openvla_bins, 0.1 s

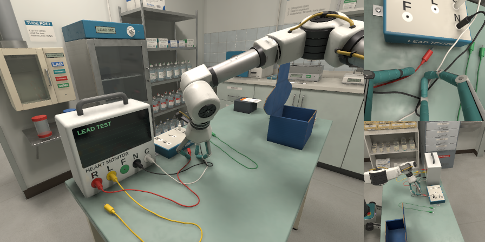R 56 129 689, 2 62 79, 95 -26 18, 16, tips 0 -29 197, 6 3 199, -6 3 200. Base. Camera 387, -4 -93 -36

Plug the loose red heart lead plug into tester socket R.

127 125 134 128 133 131 22 128 128 128 128 128 128 128 128 128 128 128 128
